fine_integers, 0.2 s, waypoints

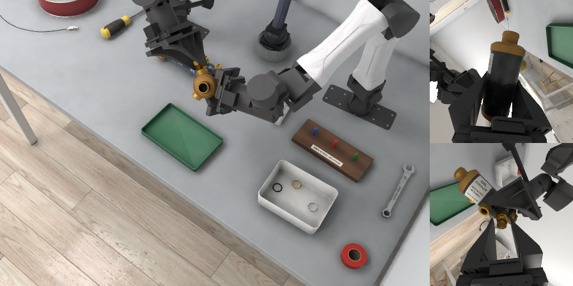R 347 -47 1037, 36 69 -63, -7 69 72, 32. L 340 -24 979, 1 -99 -15, 65 12 -75, 52. Camera 940 320 1836, -46 -25 -85, -50 86 2
34670,-4707,103655,1130,25459,10962,3166,34026,-2420,97899,7228,19640,-16764,5242

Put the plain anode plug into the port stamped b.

34558,-4966,103595,3090,25684,11425,3166,34043,-2410,97876,7235,19630,-16746,4239
